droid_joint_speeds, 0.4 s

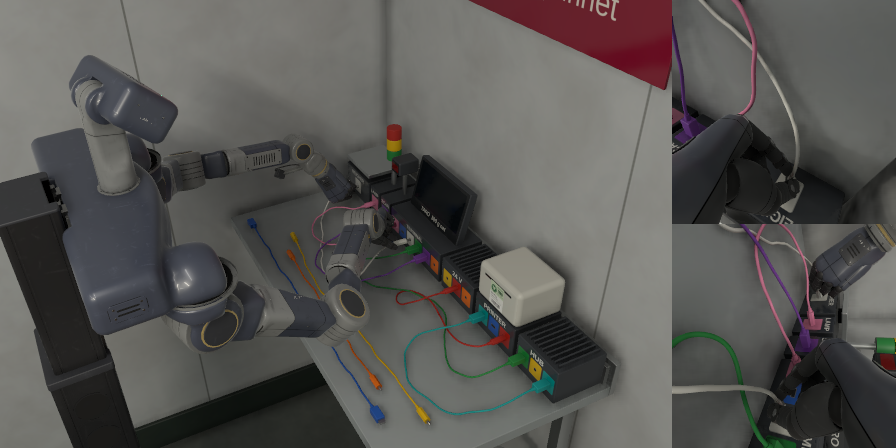R joints -13 61 -59 44 38 -35 -43, 657 168 46, 66 -8 -75, 11 99 -1, 0, tips 16 37 125, 17 54 126, 7 44 68, -10 41 61, -21 41 55. L joints 52 68 -79 50 73 -47 -129, 684 461 44, 76 46 -46, 0 71 70, 0, tips 16 -38 124, 16 -56 125, 6 -44 68, -10 -41 61, -21 -40 55. Torso joints 570. Base. Camera -80 -1041 1091, 36 74 -57, 88 -46 -5

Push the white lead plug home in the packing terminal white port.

[-0.02, 0.01, 0.01, -0.06, 0.04, 0.04, -0.05, 1.00, 0.000, 0.000, 0.000, 0.000, 0.000, 0.000, 0.000, 0.000, 0.000, 0.000, 0.000, 0.000, 0.000, 0.000, 0.000, 0.00, 0.00, 0.00, 0.00, 0.00, 0.00, 0.00, 1.00, 0.000, 0.000, 0.000, 0.000, 0.000, 0.000, 0.000, 0.000, 0.000, 0.000, 0.000, 0.000, 0.000, 0.000, 0.000, 0.000, 0.000, 0.000, 0.000]
